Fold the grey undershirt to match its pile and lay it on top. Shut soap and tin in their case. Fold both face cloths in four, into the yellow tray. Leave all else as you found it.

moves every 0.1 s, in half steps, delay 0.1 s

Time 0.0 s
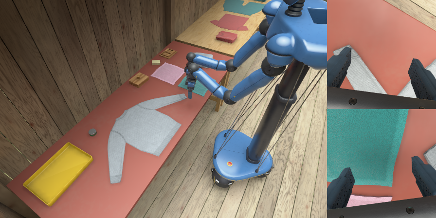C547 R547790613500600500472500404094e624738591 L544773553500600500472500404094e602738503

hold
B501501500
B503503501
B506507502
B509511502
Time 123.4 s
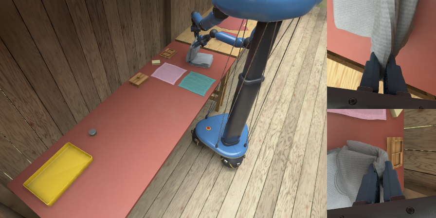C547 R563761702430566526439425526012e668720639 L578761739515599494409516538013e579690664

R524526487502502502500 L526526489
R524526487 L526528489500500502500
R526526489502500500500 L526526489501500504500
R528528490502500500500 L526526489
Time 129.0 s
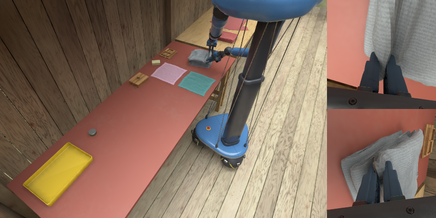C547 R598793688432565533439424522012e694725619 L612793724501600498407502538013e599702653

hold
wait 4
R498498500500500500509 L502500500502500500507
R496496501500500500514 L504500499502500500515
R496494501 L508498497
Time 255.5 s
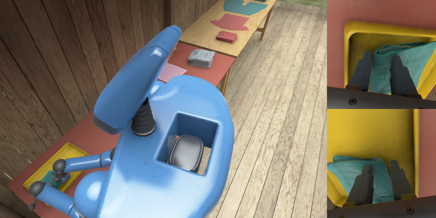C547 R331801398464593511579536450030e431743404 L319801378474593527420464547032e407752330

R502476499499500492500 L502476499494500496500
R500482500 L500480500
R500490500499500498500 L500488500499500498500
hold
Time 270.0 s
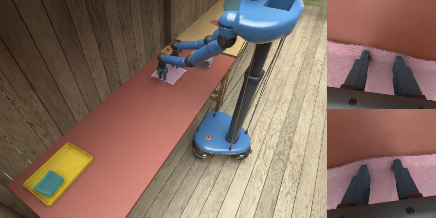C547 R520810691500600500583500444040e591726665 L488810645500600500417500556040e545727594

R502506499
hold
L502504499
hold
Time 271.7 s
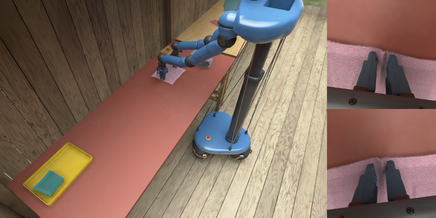C547 R520810691499600500583501444019e591727664 L489810645499600500417499556019e545727594

hold
hold
R500506500500500500500 L499504498
R500506500500500500495 L499506498500500500495
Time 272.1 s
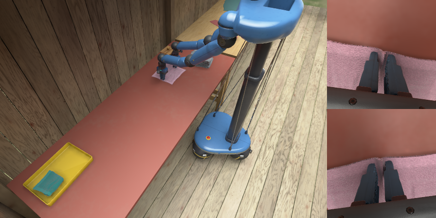C547 R520810691500600500583500444015e591726665 L489810645500600500417500556015e545727594

hold
L502506499
hold
R503506501500500500496 L502506499499500498497
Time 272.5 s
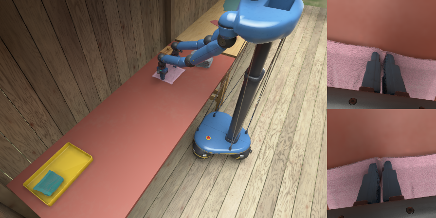C547 R520810691500600500583500444011e591726665 L488810645500600500417499556010e545727594

hold
hold
L502506499500500500500
hold
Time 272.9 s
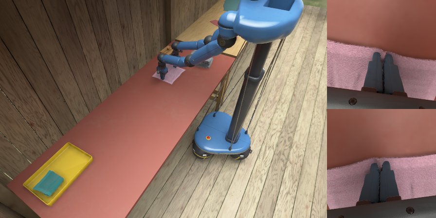C547 R520810691499600500583501444006e591727664 L488810645500600500417500556007e545726594

hold
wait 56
R503498501 L502498499
R503486501 L501486497500500500500
R502470503501500502490 L499470498502500503500
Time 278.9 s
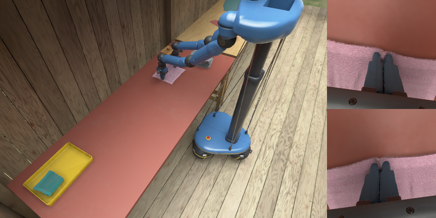C547 R520809691500600500583501444006e592727664 L489809645500600500417500556006e545727594

R502456503502500503500 L501456497503500505500
R504450499502500503500 L503450498503502505500
R504446499503500505500 L502446496503502505500
R504444499502500506500 L501444497503500505500
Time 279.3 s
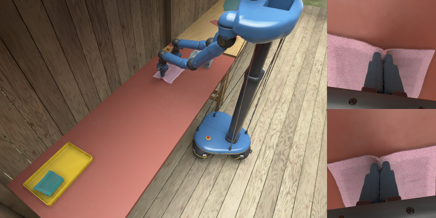C547 R520799692497600502583504444004e596731663 L489799645496600503418495557006e549732590

R503442498502502506500 L501444497504500507500
R506446498504502507500 L502446496504502507500
R509454496504502507500 L503454493504504507500
R515464490503504508500 L505462492503504508500
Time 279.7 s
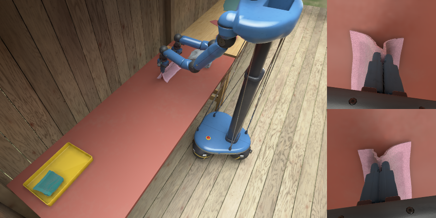C547 R522787691491600504582509443004e601735661 L489787644492599507419489557006e553735587

R521472484502506506500 L508472490502506506500
R528478477502510506500 L512478485502510506500
R538482470502514506500 L517482482502512506500
R545484463502514506500 L519484481499514506500
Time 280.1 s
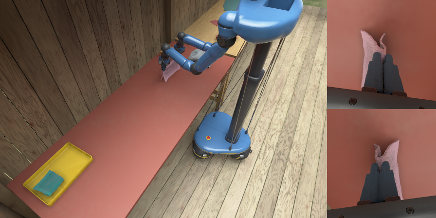C547 R527781687486599506578514438004e607739658 L491781642487599509423484562006e556738584

R546486461499516506500 L520486480499516506500
R547492462498516504500 L523492480498516504500
R544494464497516502500 L522496483497514502500
R541496464496514501500 L521498484497514502500
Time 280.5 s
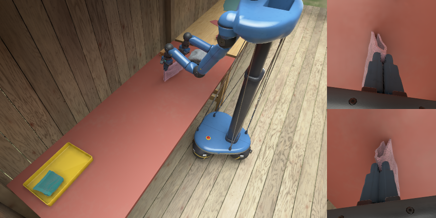C547 R537778678483598507570517430004e618745652 L496778638485598510431482570006e561742580

R539498465494514502500 L519498485497514502500
R539500465494514502500 L519498485496514501500
R539500465493514500500 L522498486496514501500
R540500462493514500500 L523498485496514501500
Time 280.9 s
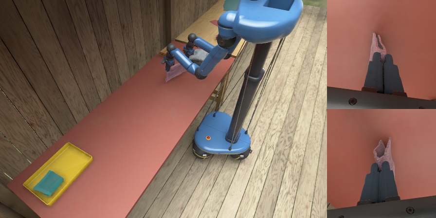C547 R545778671482598504562515423004e627748649 L501778635485598509439483577006e564744577

R540500462494514499500 L522500486494512502500
R538498463494514499500 L522500486494512502500
R538498463493514500500 L521500484496514501500
R538500463492514498500 L521498484496514501500
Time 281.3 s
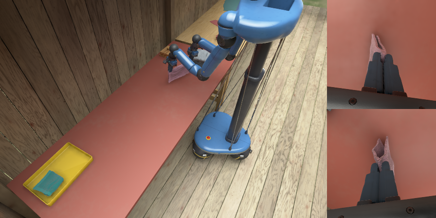C547 R553777662482598502553511416004e635750646 L506777632485599507447486584006e568746575

R538500463492514498500 L523498485494514502500
R539500461493514500500 L523500485495514503500
R537500462493514500500 L522500486497514502500
R537500462492514498500 L523500485497514502500
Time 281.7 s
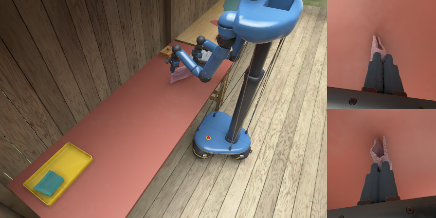C547 R562777654482598498544506410004e644751643 L511777628485599506457488589006e572747572

R537500462491514497500 L525500486495512503500
R537500462491512497500 L525502486495512503500
R537502462492512498500 L525500486496514505500
R536502460493514497500 L526502488496514505500
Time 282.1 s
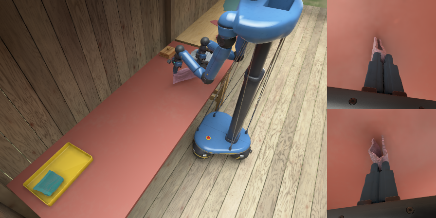C547 R570777646483598494535500406004e652752642 L516777625483599504466490594006e576749568

R536500460492514495500 L526500488495514503500
R536500460491514497500 L526500488495514503500
R536502460491514497500 L526502488496514505500
R536502460491514497500 L526502488496514505500
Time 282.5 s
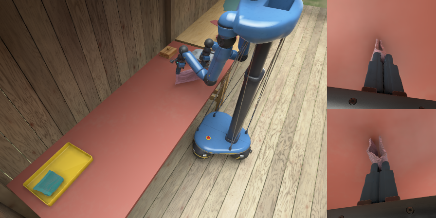C547 R578777637484598490525494403004e660751642 L522777622481598503477492597006e580750565

R535502458491514497500 L527502487495514503500
R535502458491514497500 L527502487493514504500
R535502458489512498500 L529502486493514504500
R533502459490512499500 L530504488495514503500
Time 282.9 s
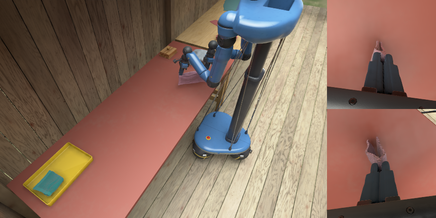C547 R585778628484598485514487402004e667750644 L528778620478598501487496599006e585751560

R533504459492514498500 L528504489495514503500
R532504460491514497500 L527504490493512504500
R528504463491512497500 L526504488495512503500
R521504470492508498500 L521504491497510502500
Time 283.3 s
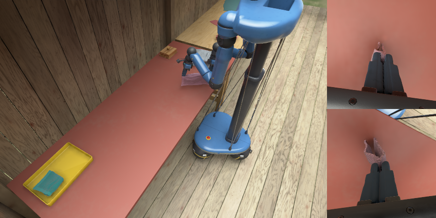C547 R592778619484597481504481402004e674748648 L535779617476597499497500600006e589752555

R516502477494506499500 L514502496498506504500
R510500489 L506500498
R503500498497502499500
hold
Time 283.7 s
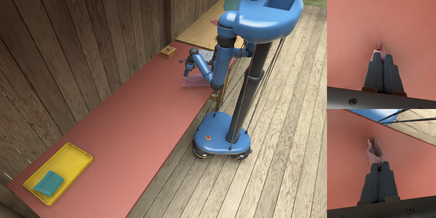C547 R595779615483596478501478402004e677747651 L538779616474597499501501600006e591752552

hold
hold
hold
hold
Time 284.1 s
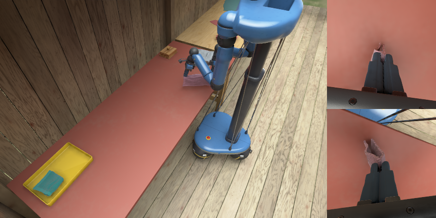C547 R595779615483596477500477403004e678747650 L538779616474597499501501600006e591752552

hold
R501504504499500498500 L500506507497500499500
R500512512 L501512516
R499518520496498498500 L499520524494500499500
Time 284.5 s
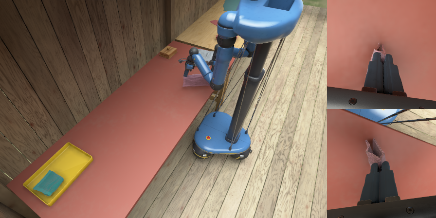C547 R595780616484596477500477403004e678747650 L538780617475597498501502600006e590752553

R500524526494498494500 L500524529493500497500
R501528531494500494500 L500526533493500497500
R502530532492500495500 L500528533491500497500
R502530532490498495500 L500530533488498496500
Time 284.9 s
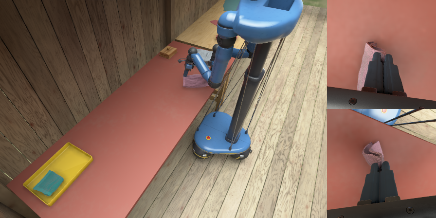C547 R595785622487595473500473404004e680746646 L538785623477597493501508600006e588751558

R500530533490498495500 L500532533488498496500
R500530533491500497500 L500532533488498496500
R501532535491500497500 L500530533487498494500
R500532533490498495500 L500530533486498493500
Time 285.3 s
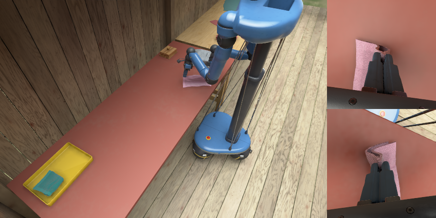C547 R595792629490593465500465406004e680747638 L538792630480597483500518598006e583750568

R502530532490498495500 L500532533483498492500
R500530533488498496500 L500532533480498491500
R500532533488500496500 L500530533480498491500
R500530533488500496500 L501528535480498491500
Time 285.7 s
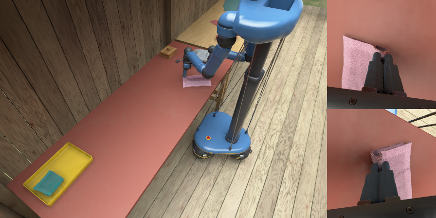C547 R595799637494590457500457410004e674748633 L538800638487594469500532595006e578746581

R503528534487498494500 L501528535480498491500
R502526532487498494500 L500526533481498493500
R501524531490498495500 L501524531484498494500
R500518526492498495500 L500518526488498493500
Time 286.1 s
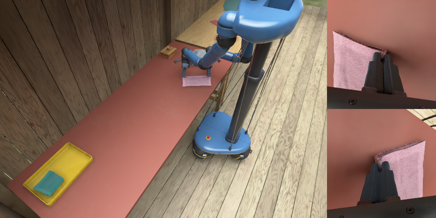C547 R595806644497585448499448415004e666750633 L538806645493589455501546589006e572737598

R500512519493500497500 L501512516492498495500
R501506509 L502506506494498499500
hold
hold
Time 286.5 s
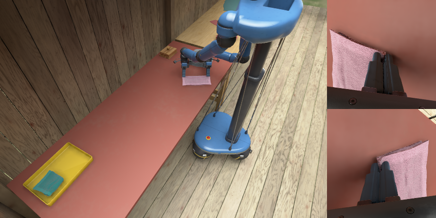C547 R595808648499583445499445417004e661751634 L538808649496586449501551586006e568727610

hold
R500500500499498498510 L498498501500500500505
R501498504499498498520 L498496504500500500518
R501494509 L498494508503500501500
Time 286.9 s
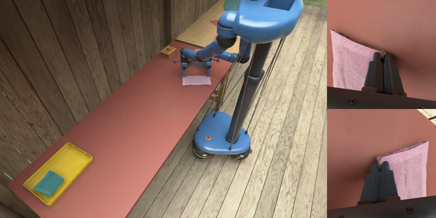C547 R595808648500583445499445417007e661751634 L538808649496586449501551586006e568727610

R500490512503500501515 L500490512504500499524
R500484514509500499500 L502484513507500500500
R501478516513500498500 L501476516512500500515
R500476514516500499500 L502476513515500497500
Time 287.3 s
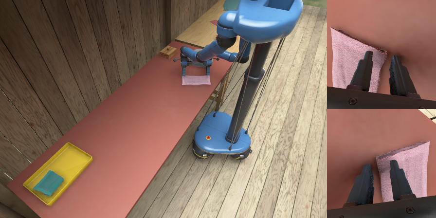C547 R595805651500586448499448414029e660751635 L538805652496588453501547588032e568728609

R501476509517500501500 L500476507515500497500
R501478504514500500500 L499478503512500500500
R498482501510500501503 L501484502510500501500
R500490500506500501500 L500492500
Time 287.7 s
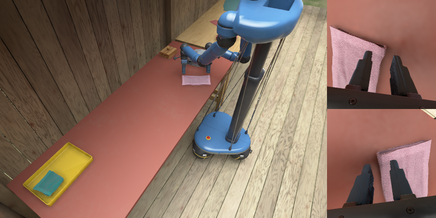C547 R595800652500591458499458409029e663750634 L538800653497593463501537593032e570733603

L500498500502500499500
R500500500
hold
hold
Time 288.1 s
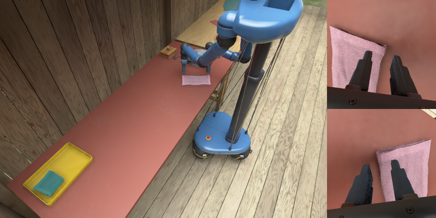C547 R596799652500592460499460408032e664750634 L538799653497593464501536593032e571734601

hold
R497496502506494501500 L502496492504496502500
R492492505512490504503 L504492481508490505503
R485488507519484507500 L508488468513484506500
R484484508523480509500 L511484462517478508504
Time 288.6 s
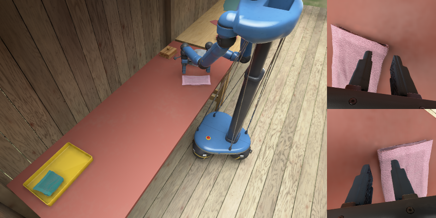C547 R595799653500593464503464407032e664750634 L539799652497594467497533594032e572737597

R484482508523476509500 L510484457519474507500
R482482509524472508505 L512482456519472507500
R480484510524472508500 L513484458519472507500
R479484509522472507500 L514486462518472505503
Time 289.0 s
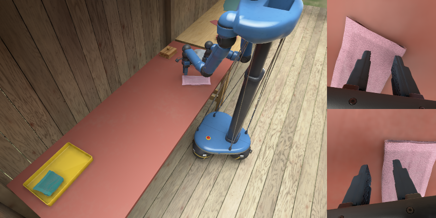C547 R591795655499598481522482404037e664750636 L541795643496598480478518596036e577745582

R481484508519470504500 L515486464517470504500
R481486508517470504503 L516486466516470502500
R482488505515470505500 L518488469514470503500
R483490504514470503500 L518488472513470501503
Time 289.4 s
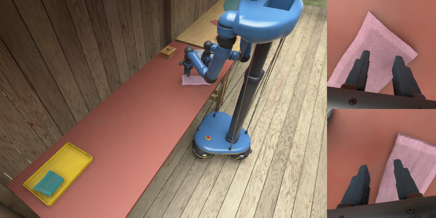C547 R586792657497600495544497410040e663751638 L544792635496600493457505590039e582750569

R483490504510470501500 L520490475513470501500
R483492504507470500503 L519494478510468501500
R484494501504468499500 L521496481509468499500
R484494501502468499500 L523496485509468499503
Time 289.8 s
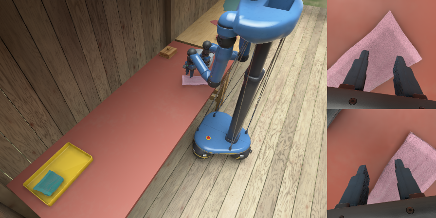C547 R583790658496600503563505423043e661751640 L549789629495600502436496577042e587751560

R483494496502468499500 L523494485509468499500
R480496491500468500500 L522494486509468499500
R478496488500466500500 L523496488508468497500
R477496486500466500504 L523496488508468497500
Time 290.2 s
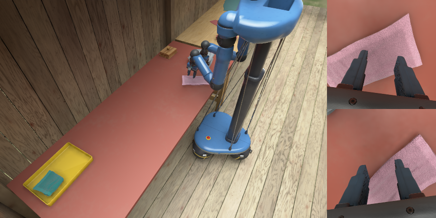C547 R579789657496600503581505441043e657751641 L553788626495600508419492558045e591752552

R476496485499466498500 L522496490508468497500
R475496480497466499505 L522498490507466496504
R474496479497466502500 L523498492505466497500
R475498476496466501500 L524498494505466497505
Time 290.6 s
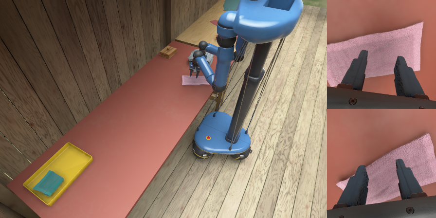C547 R573788653496600501593504464048e652752642 L558788623495599512407491535045e594751546

R475498476494468502500 L524498496505468497500
R476498478495470503500 L521500499504470495500
R481500481495476503500 L516498499502476496500
R487500487495482503500 L512498500501484497500
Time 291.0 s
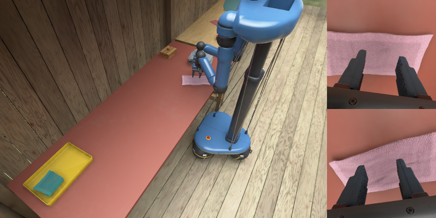C547 R568788648495600496599505488048e647752642 L564787622494599514401493511050e595751542

L507500500501490497500
R499498498
R500498500500500500500 L500500500500500500500
hold
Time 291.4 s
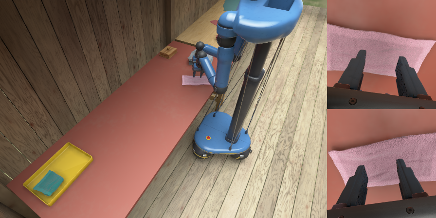C547 R566788646494600494600506496048e646752643 L565787622495599514400494503050e595751542

R500502500 L500502500
R500510500499500498500 L500510500
R502520499 L500518500499500498500
R501530502499500498500 L501528502498502497500
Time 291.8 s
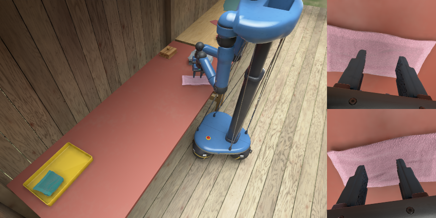C547 R566789646495600493600505497048e646752643 L565789622495599514400494503050e595751542

R501538502498500497500 L501538504496502498500
R501542502498500497500 L499544503496500498500
R502546499499500496500 L499546503497500495500
R502546499499500496500 L499544503497502495500
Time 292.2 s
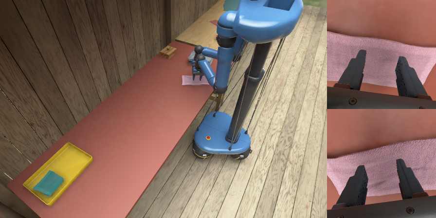C547 R566798647497600492600503497048e646752643 L565798623497599511400497504050e595751542

R500540500498500497500 L499540503498502497500
R501530502 L502532503499500498500
R501522502499500498500 L501524502499500498500
R502512499 L501512502
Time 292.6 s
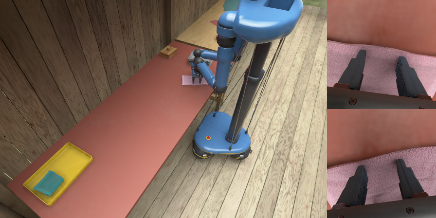C547 R566806647500600491600500497048e646752643 L565806624500600509400499504050e594751543

hold
R500500500
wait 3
R500502500 L500502500
R500508500 L500506500
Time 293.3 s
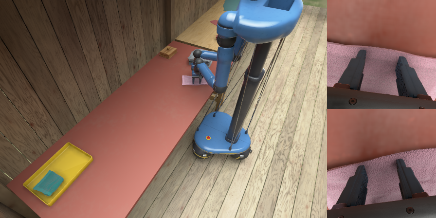C547 R566807647500600491600500497048e646752643 L565807624500600509400500505050e594751544

R501510497 L500506500
R501510497 L500506500
R500508500500500500503
R500506500500500500503
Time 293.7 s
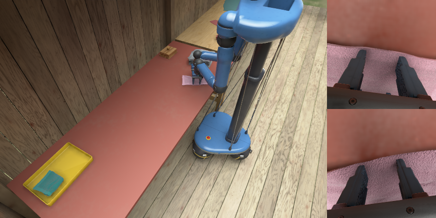C547 R566809646500600491600500497048e646752643 L565808624500600509400500505050e594751544

R502504499500500500503 L500502500
R500504500500500500503 L500504500
R500506500500500500503 L500504500
L500504500
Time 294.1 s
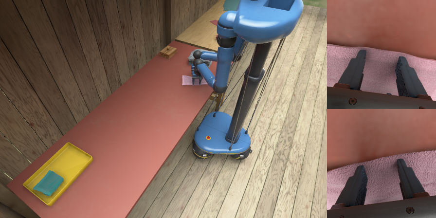C547 R566809646500600491600500496050e646752643 L565809624500600509400500505050e594751544

hold
hold
L500504500
R502506499
hold
R502506499499500498500
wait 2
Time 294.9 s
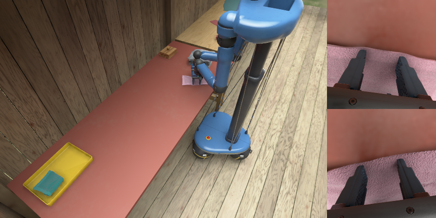C547 R566809646500600491600500496050e646752643 L565809624500600509400500505050e594751544

R502506499500500500494 L500504500499500498494
hold
R500506500499500498493
L500506500
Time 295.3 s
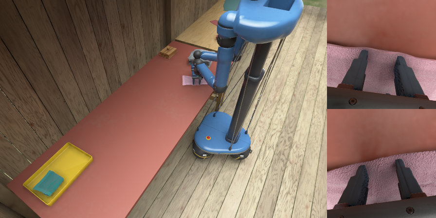C547 R566809646500600491600500496043e646752643 L565809624501600509400500505044e594751544

R502506499500500500495 L500506500500500500494
hold
R502508499
hold
R502506499499500498494 L500506500500500500494
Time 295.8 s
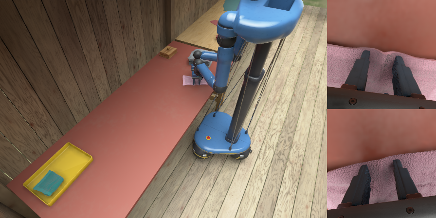C547 R566809646499600491600500496039e646752643 L565809624500600509400500505039e594751544

hold
R500508500
hold
R501508502500500500493 L499504498500500500494
